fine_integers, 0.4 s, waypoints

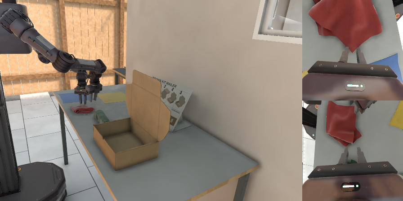R 488 -96 905, -5 24 -97, 92 38 4, 27. L 447 58 832, 0 0 -100, -82 57 0, 24. Base. Camera 137 -1573 1461, 46 82 -34, 88 -47 6
48820,-9556,90480,-16306,-24572,-2568,2693,44686,5805,83158,-14574,27829,17,2440,0,0,0

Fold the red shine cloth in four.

50608,-8881,89624,-14699,-25439,-2211,2693,44719,5860,81669,-14590,27806,-17,2440,12,7,0
